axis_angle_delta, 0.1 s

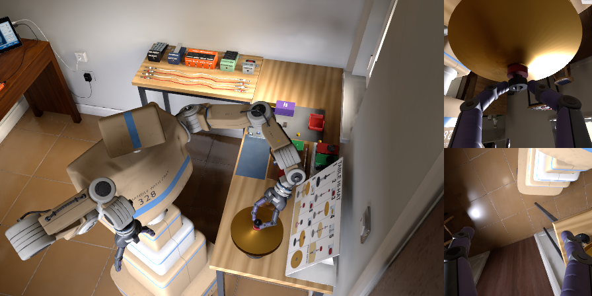R 247 -244 333, 0 0 -100, 0 100 0, 126, tips 0 -74 146, 0 74 147. L 463 139 207, -18 -60 -78, 96 -29 0, 25, tips 0 21 146, 0 -20 147. Base. Camera 811 -486 1467, -41 50 -76, 79 62 -2

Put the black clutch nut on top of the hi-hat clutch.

right position: 0.0 0.0 0.0
left position: 0.0 0.1 -0.3; gripper: 0.9; thumb: 0.0 -0.3 -0.1; index: 0.0 0.5 -0.2
base: 0.0 0.0 0.0
